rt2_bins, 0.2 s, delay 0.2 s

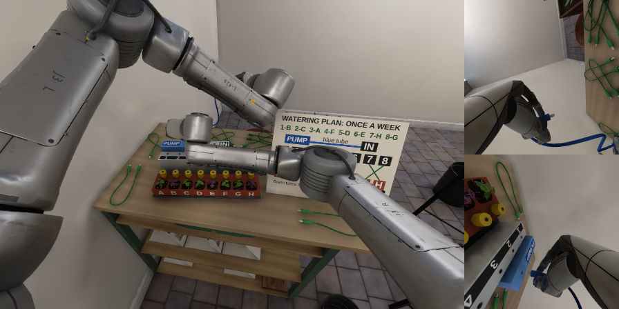R 703 296 154, 74 3 -67, 1 100 6, 0, tips 17 38 134, 18 61 135, 7 48 67, -11 47 60. L 743 151 317, 15 92 -36, -99 16 -1, 0, tips 18 -39 122, 20 -61 124, 7 -50 66, -11 -47 59. Base. Head 10 42. Camera 139 15 599, 73 12 -67, 17 -99 0

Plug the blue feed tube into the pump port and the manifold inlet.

0 128 128 128 128 128 128 255 128 128 128 128 128 128 128 128 128 128 128 128 128 127 128 128 128 128 255 128 128 128 128 128 128 128 129 129 128 129 128 128 128 128 128 128
